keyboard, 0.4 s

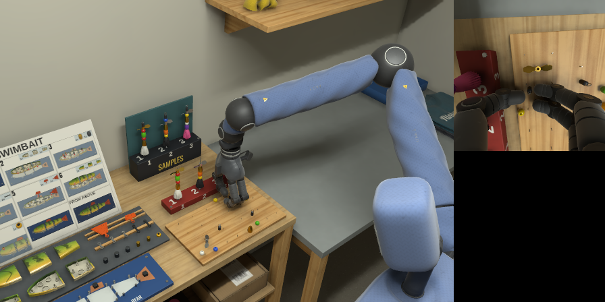R 55 1038 1165, 1 100 0, 54 0 -84, 12, tips 0 -18 159, 15 17 160, -15 16 160. Base. Camera 1937, 3 59 81, 100 -5 0

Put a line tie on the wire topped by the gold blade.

> f2 x5 thumb 0 4 0 index 0 -4 0 middle 0 -4 -1
